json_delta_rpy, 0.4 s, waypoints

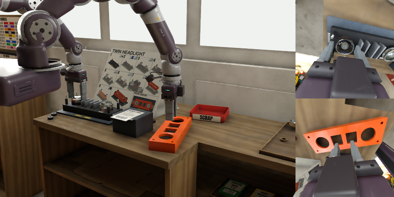R 403 -470 85, 0 0 -100, -100 -9 0, 36. L 527 37 76, 1 0 -100, -16 -99 0, 67. Base. Camera -673 -852 470, 88 39 -27, 40 -92 -1

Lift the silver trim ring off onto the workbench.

{"right": {"position": {"x": -0.1, "y": 0.0, "z": 0.0}, "rotation": {"roll": 0.1, "pitch": 0.0, "yaw": 0.0}}, "left": {"position": {"x": -0.1, "y": -0.3, "z": 0.1}, "rotation": {"roll": -0.3, "pitch": -0.2, "yaw": 0.0}, "grip": 0.20}}
